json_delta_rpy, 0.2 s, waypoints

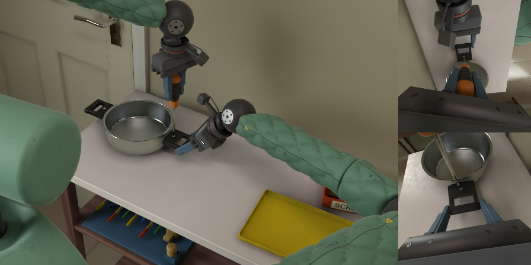R 754 108 47, -2 69 -73, 100 3 0, 66. L 751 152 203, 0 0 -100, -94 33 0, 28. Base. Camera -202 -455 972, 68 38 -62, 51 -86 4

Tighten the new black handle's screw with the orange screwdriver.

{"right": {"position": {"x": 0.0, "y": 0.6, "z": -1.0}, "rotation": {"roll": -0.4, "pitch": -0.2, "yaw": -0.1}, "grip": 0.51}, "left": {"position": {"x": -0.3, "y": -0.1, "z": -9.5}, "rotation": {"roll": 0.0, "pitch": 0.1, "yaw": 9.0}, "grip": 0.00}}
